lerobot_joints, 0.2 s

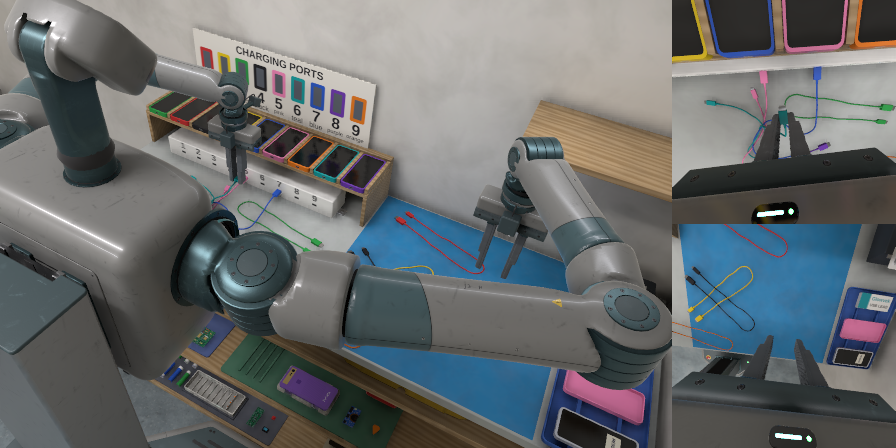R joints 106 76 -103 110 94 -91 34, 501 -490 1098, 0 0 -100, -1 -100 0, 40. L joints 86 39 -102 99 85 -77 66, 608 212 951, -1 1 -100, 8 -100 -1, 15. Torso joints 807. Base. Camera -280 -501 1839, 66 31 -68, 47 -88 6
{"right_j1.pos": 106.1, "right_j2.pos": 76.3, "right_j3.pos": -103.3, "right_j4.pos": 110.4, "right_j5.pos": 94.1, "right_j6.pos": -90.9, "right_j7.pos": 34.2, "right_grip.pos": 31, "left_j1.pos": 86.5, "left_j2.pos": 38.8, "left_j3.pos": -102.1, "left_j4.pos": 99.4, "left_j5.pos": 85.1, "left_j6.pos": -76.9, "left_j7.pos": 66.1, "left_grip.pos": 12, "t1.pos": 807.2, "forward.pos": 0.0, "left.pos": 0.0, "turn_left.pos": 0.0}

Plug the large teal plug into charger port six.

{"right_j1.pos": 106.1, "right_j2.pos": 76.3, "right_j3.pos": -103.3, "right_j4.pos": 110.5, "right_j5.pos": 94.2, "right_j6.pos": -91.0, "right_j7.pos": 34.3, "right_grip.pos": 31, "left_j1.pos": 83.5, "left_j2.pos": 33.4, "left_j3.pos": -102.4, "left_j4.pos": 89.3, "left_j5.pos": 84.6, "left_j6.pos": -74.0, "left_j7.pos": 57.4, "left_grip.pos": 0, "t1.pos": 807.0, "forward.pos": 0.2, "left.pos": 0.0, "turn_left.pos": 0.0}
